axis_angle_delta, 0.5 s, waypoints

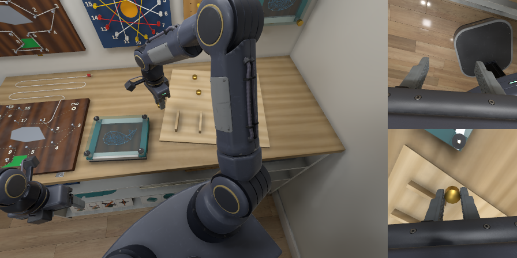R 499 -215 101, 0 1 -100, 100 2 0, 24. L 311 200 121, 0 0 -100, -35 -94 0, 72. Base. Head -36 58. Camera 28 -40 690, 43 -31 -85, -59 -81 0

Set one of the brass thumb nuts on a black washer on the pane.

right position: 1.0 6.1 -0.1; rotation: 0.00 0.00 1.00 54.2; gripper: 1.6
left position: 0.0 0.0 0.0
base: 0.0 0.0 0.0
head: 0.1 -0.1
